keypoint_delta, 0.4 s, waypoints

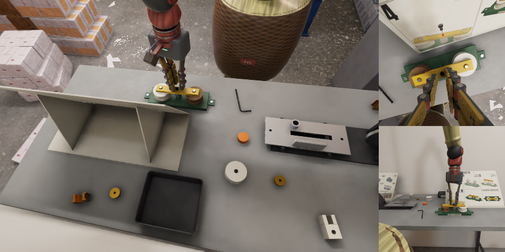R -73 489 435, 1 100 1, -90 0 43, 17. Camera 567, -6 87 49, 100 7 0

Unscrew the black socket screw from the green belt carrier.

R500507500484500507515500492
